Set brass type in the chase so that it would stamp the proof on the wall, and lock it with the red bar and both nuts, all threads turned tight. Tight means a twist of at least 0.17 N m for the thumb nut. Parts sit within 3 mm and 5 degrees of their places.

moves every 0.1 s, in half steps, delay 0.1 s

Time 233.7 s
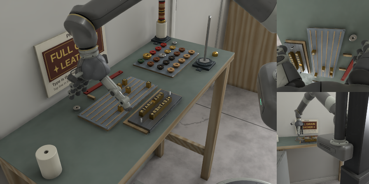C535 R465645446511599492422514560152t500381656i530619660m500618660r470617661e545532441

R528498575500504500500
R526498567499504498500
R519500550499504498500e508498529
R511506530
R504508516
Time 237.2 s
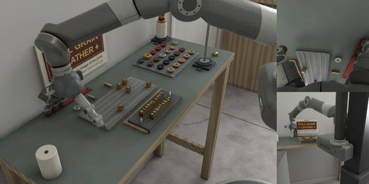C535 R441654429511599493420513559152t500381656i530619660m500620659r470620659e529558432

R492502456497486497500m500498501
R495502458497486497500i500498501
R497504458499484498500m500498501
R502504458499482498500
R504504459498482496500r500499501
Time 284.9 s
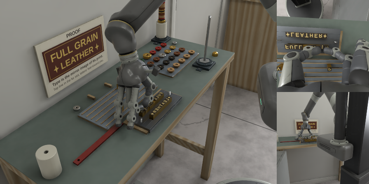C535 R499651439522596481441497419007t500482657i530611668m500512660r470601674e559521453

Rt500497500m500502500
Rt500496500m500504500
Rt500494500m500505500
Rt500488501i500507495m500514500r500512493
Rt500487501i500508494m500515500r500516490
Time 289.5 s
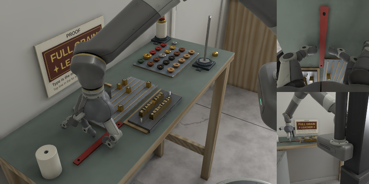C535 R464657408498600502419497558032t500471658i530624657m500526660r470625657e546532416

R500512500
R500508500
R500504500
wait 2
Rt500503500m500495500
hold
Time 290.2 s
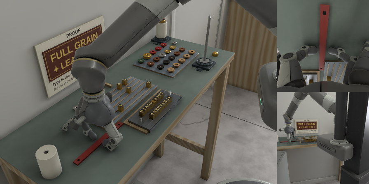C535 R464659408498600502419498558031t500471657i530624657m500526660r470625657e545533416

Rm500495500
Rt500503500m500495500
Rt500503500m500495500
Rt500504500m500495500
Rt500504500m500495500
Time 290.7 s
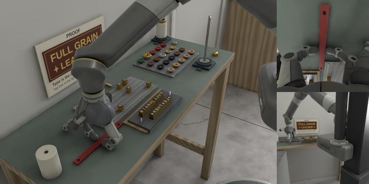C535 R464659408498600502419498558019t500475657i530624657m500518660r470625657e545533416

Rt500504500m500495500
Rt500504500m500499500
R500502500t500500499i500499501m500498498r500499501
Rt500501499i500493506m500495497r500495504
Rr500492506
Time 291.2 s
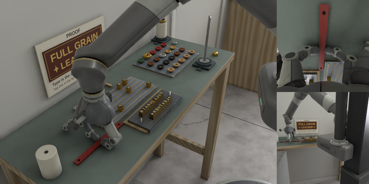C535 R464659408498600502419497558014t500478657i530623659m500515660r470624658e545533416

R500498500t500503499i500492506m500494498r500493506
R501492497i500492506m500495498r500492506
R500488496i500492506r500492506
R501484497i500492505r500492506
R500478500t500504499i500492505m500495498r500492505
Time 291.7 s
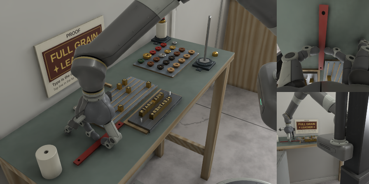C535 R464657408498600502419497558012t500478658i530610668m500514660r470611668e546531416

R500470500i500493504
R503464503i500493504
R508460508r500496502
R522466521
R541478539i500498501r500496502
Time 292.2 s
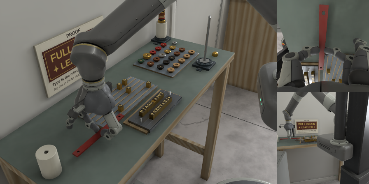C535 R466648410498600502419497558012t500479658i530601673m500514660r470603672e551526418

R555490553
R563496560
R566498563
R566500563
R566500563
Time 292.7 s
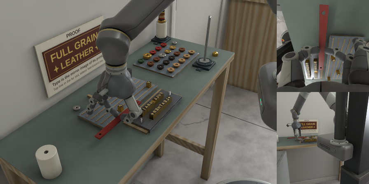C535 R483647426497600502419497558012t500479658i530600674m500514660r470601673e562516425

R566500563
R566500563
R566500563
R562498559
R557498552
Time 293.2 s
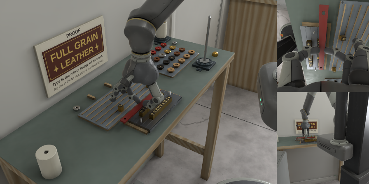C535 R500647443497600502419497558012t500479658i530600674m500514660r470601673e572509432

R542502539
R524504525
R509506511
R503506503
R502504499
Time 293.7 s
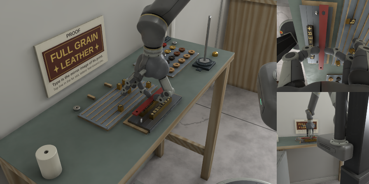C535 R507648449498600502419497559012t500479658i530600674m500514660r470601673e575507435

R500502500
hold
hold
hold
R500506500
R498510501
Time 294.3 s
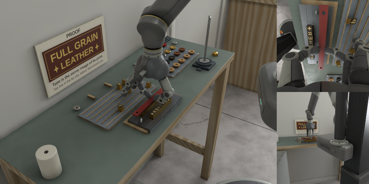C535 R507648449498600502419497558012t500479658i530600674m500514660r470601673e574508435

R498510501
R498506501
R500504500
hold
hold
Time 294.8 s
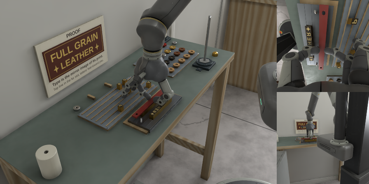C535 R506650450498600502419497558012t500479658i530600674m500514660r470601673e573508435

Rt500502499m500497499
Rt500500501m500499500
Rt500498500m500502500
Rt500497500m500503500
Rt500495500m500505500
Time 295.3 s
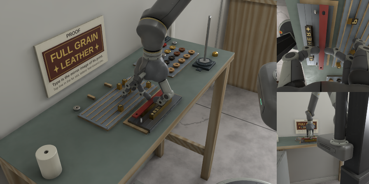C535 R506650450498600502419497558013t500478658i530600674m500515660r470601673e573508435

Rt500492500i500507496m500510500r500507496
Rt500495500i500515491m500509500r500515491
Ri500518488m500507500r500518488
Ri500515489r500515489
Ri500510492r500509492
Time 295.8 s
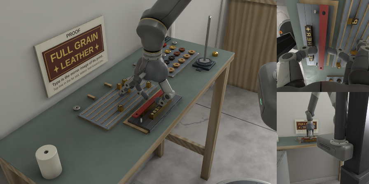C535 R506651450498600502419497558031t500471658i530615664m500525660r470616664e573508435

Ri500507495r500506495
Rt500501500
R500496500
R500490500i500501499
R500472500
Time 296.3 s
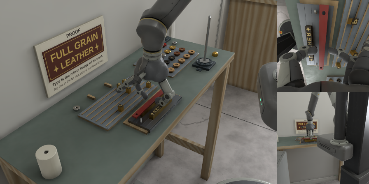C535 R506650450498600502419497559031t500472658i530624657m500526660r470624657e574508435

R500450500
R500442500
R501452502
R501472502
R500488500
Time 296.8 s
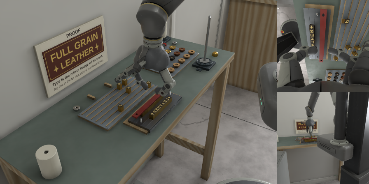C535 R506638450498600502419497558031t500472658i530625657m500526660r470624657e582504434

hold
hold
hold
Rt500497503i500498502m500502502r500499501
Rt500485513i500490508m500516512r500491507
Rt500464520i500478515m500539519r500479514
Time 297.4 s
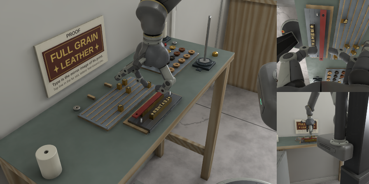C535 R506637450498600502419497558039t500468662i530622659m500530665r470622659e582504434

Rt500445516i500471518m500549516r500474517
Rt500452507i500476514m500542506r500475514
Ri500485507
Rt500486497m500514498
Rt500495498m500508498
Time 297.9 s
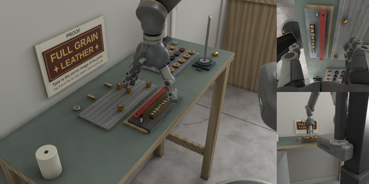C535 R506637450498600502419497558152t500410677i530591678m500586679r470591678e582504434

Rr500499500
R497500499t500507499i500492500m500492499r500491500
R496502495t500510499i500487500m500488500r500488500
R492504486t500510499i500488500m500489500r500489500
R485504476t500508499i500489500m500489500r500490500
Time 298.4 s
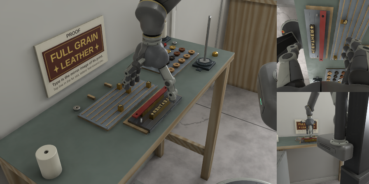C535 R505638448498600502419497559137t500418676i530578678m500579679r470579679e581504434

R478506468t500507500i500488500m500489500r500489500
R474508463t500507500i500488500m500489500r500489500
R473508462t500507500i500489500m500489500r500490500
R475508461t500507500i500488500m500489500r500489500
R476506464t500508500i500488500m500489500r500489500
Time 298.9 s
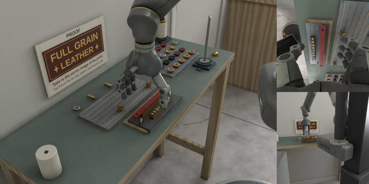C535 R499640438498600502419497559110t500428677i530561678m500562678r470563679e575507431

R478508468t500509500i500488500m500489500r500489500
R484506477t500510500i500488500m500489500r500489500
R490502487t500510500i500488500m500489500r500489500
R495502493t500510499i500488500m500488500r500488500
R499508498t500511499i500488500m500488500r500488500
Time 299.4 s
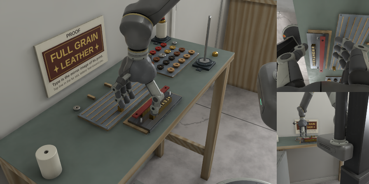C535 R495641433498600502419497558081t500441676i530542678m500545679r470546679e572509429

R500510500t500510500i500488500m500488500r500488500
Rt500511500i500488500m500487500r500487500
R500500500t500512500i500495500m500488500r500487500
R500500500t500512500i500495500m500494500r500494500
Rt500512500i500496500m500495500r500495500
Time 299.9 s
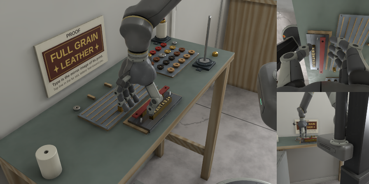C535 R495642433498600502419497558048t500457676i530529678m500528679r470528679e571509429

Rt500512500
Rt500512500
Rt500506498i500496499m500496499r500496499
Rt500503500i500499500m500500499r500499500
R500504500t500504499i500498499m500498499r500498499
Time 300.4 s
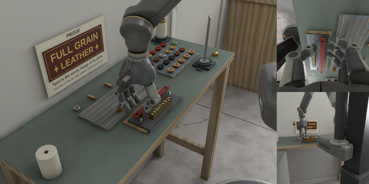C535 R495642433498600502419497558031t500470675i530524678m500524678r470524678e571509429

R503514501t500511497i500495498m500496498r500495498
R503522501t500500501i500501500m500501500r500501500
R502524499t500499501i500503501
R502520499
R500514500m500502501
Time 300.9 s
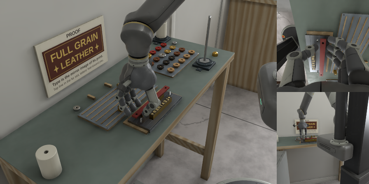C535 R495648433498600502419497558029t500472676i530525678m500524677r470525678e569511428

hold
R500502500
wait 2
Rt500502500i500498500m500497500r500498500
Rt500505500i500495500m500495500r500495500
Rm500495500
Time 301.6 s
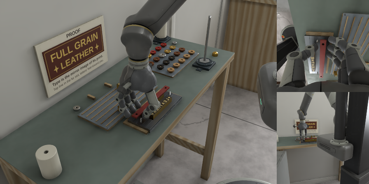C535 R495648433498600502419497558026t500474676i530524678m500523678r470523678e568511428

Rt500505500i500495500m500495500r500495500
Rt500505500i500495500m500495500r500495500
Rt500505500i500495500m500495500r500495500
Rt500499500i500495500m500498500r500499500
Rt500502499i500499499m500498499r500498499
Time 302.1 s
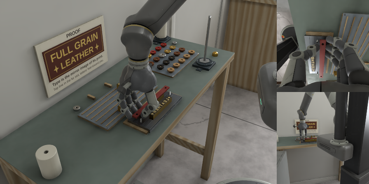C535 R495648433498600502419497558017t500478676i530517678m500518679r470518679e568511428

Rt500510496i500496498m500495498r500495498
Rt500518493i500494497m500492497r500491497
Rt500520492i500492497m500491497r500490497
R500494500i500491496m500490496r500490496
R500488500
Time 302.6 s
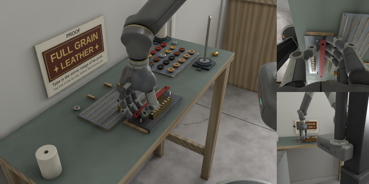C535 R495648433498600502419497558014t500480675i530517678m500517678r470517678e568511428

R502484499498500501500i500491497
R506482498496500502500
R514484492495500504500
R521488487493500505500
R519490488493500505500
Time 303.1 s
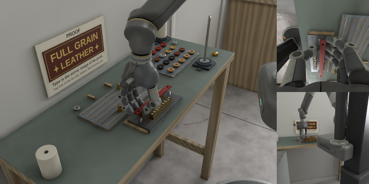C535 R498644431495600498419497558014t500480675i530517678m500517678r470517678e574508430

R510494493
R503496497498500501500
hold
hold
R501504502
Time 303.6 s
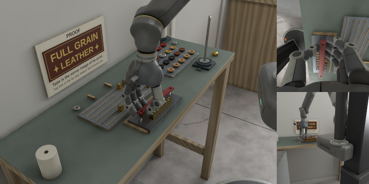C535 R499643430494600496419497558014t500480675i530517678m500517678r470517678e576507430

R501508502500498500500
R500508500
R498508501
R498506501
R498504501
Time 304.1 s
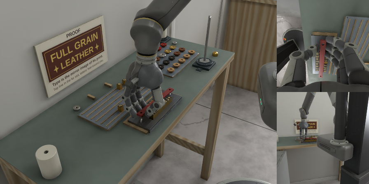C535 R499645430494600496418497558014t500480675i530517678m500517678r470517678e574508431

R500502500
R499502498
R501502497
R503502497498500501500
R502502499497500503500
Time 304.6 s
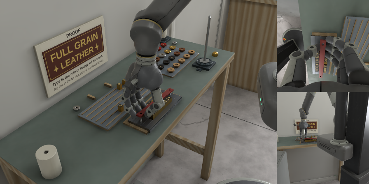C535 R499646430493600496418497558014t500480675i530517678m500517678r470517677e574508431

R501502502497500503500
R501502502496500502500
R501500502494500502500
R503498503494500502500
R503496503496500502500
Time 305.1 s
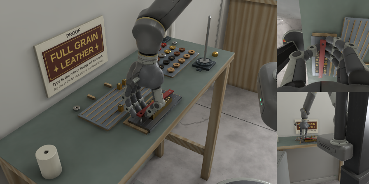C535 R499645430491599492418497558014t500480675i530517678m500517678r470517677e576507432

hold
R500498500498500501500
hold
hold
Ri500490497r500506500
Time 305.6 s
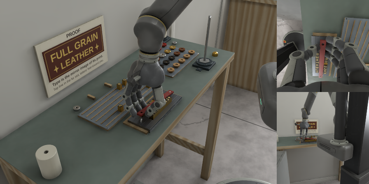C535 R499645430490599491418497558014t500480675i530517678m500517678r470517678e576507433

Rr500508501
Rr500509502
Rt500516493i500489496m500488496r500510502
R498500501r500509501
Rr500509501
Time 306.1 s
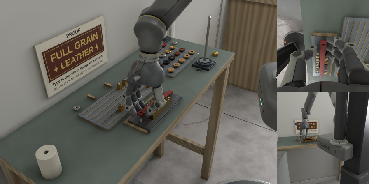C535 R499645430490599491419497558014t500481675i530518678m500519678r470529679e576507433

Rr500509501
Rr500509500
hold
hold
hold
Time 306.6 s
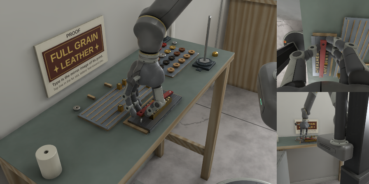C535 R499645430490599491419497558014t500481675i530518678m500519678r470540680e576507433

hold
R502500499504498505500
R502500499506500508500
R504500498507500510500
R502502499507500510500
R502504499506498504500
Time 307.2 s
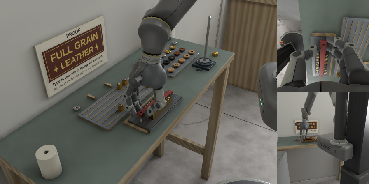C535 R499645430484599495420490559014t500481675i530518678m500519678r470540680e579505431

R499506498
R499508498504498498500
R500506500
R500504500502498499500
hold
